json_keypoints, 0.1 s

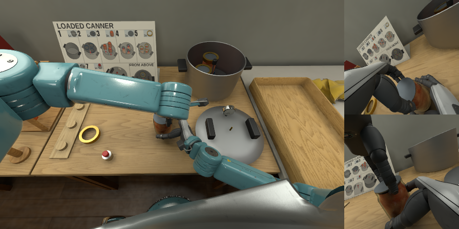R 433 -42 832, 48 76 -44, 85 -53 0, 87, tips 15 -3 124, 24 98 127, 6 101 125. L 433 -41 905, 0 0 -100, -95 -31 0, 63, tips 16 -8 125, 24 -85 125, 6 -86 126. Base. Camera 150 -15 1321, 55 -12 -82, -21 -98 0
{"right": {"points": [375.6, -133.8, 884.9, 387.6, -14.0, 832.1, 478.4, -70.8, 832.6], "thumb": [15.4, -3.0, 124.3], "index": [24.0, 97.5, 126.8], "middle": [6.3, 100.7, 124.9]}, "left": {"points": [433.0, -40.3, 1024.7, 393.7, -53.5, 904.7, 472.7, -27.8, 904.7], "thumb": [15.6, -7.5, 124.6], "index": [24.3, -85.4, 125.4], "middle": [6.0, -85.9, 125.7]}, "base": [0.0, 0.0, 0.000]}

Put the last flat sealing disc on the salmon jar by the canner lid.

{"right": {"points": [375.4, -133.9, 885.0, 395.3, -19.1, 832.3, 470.3, -65.9, 832.7], "thumb": [15.4, 9.0, 124.3], "index": [24.1, 91.9, 125.6], "middle": [6.3, 87.7, 124.9]}, "left": {"points": [432.1, -40.1, 1026.7, 391.3, -53.7, 906.7, 473.1, -27.1, 906.7], "thumb": [15.6, -5.5, 124.6], "index": [24.3, -87.4, 125.4], "middle": [6.0, -87.9, 125.7]}, "base": [-0.1, 0.1, 0.000]}
